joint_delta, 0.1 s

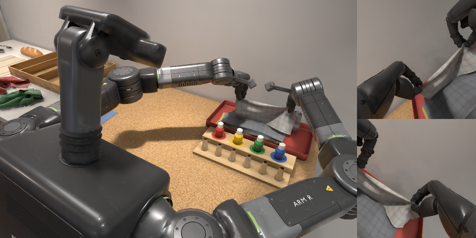R joints 105 39 -82 68 63 -47 29, 779 -251 915, 34 4 -94, 93 13 34, 0, tips 15 37 125, 24 51 126, 7 51 126, -10 43 56, -22 42 51. L joints 108 0 -85 52 46 -57 56, 766 -67 914, 34 -5 -94, -93 14 -35, 0, tips 15 -33 125, 23 -47 124, 7 -45 124, -10 -43 56, -22 -42 51. Torso joints 140. Base. Camera -103 -304 1380, 71 43 -56, 53 -85 3

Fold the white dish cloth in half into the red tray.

R499488502476507505486500t502519493i497491497m498490495r500500500l501499501 L500495502486503505490500t502480493i498508497m498507496r500500500l501501501 B500500500
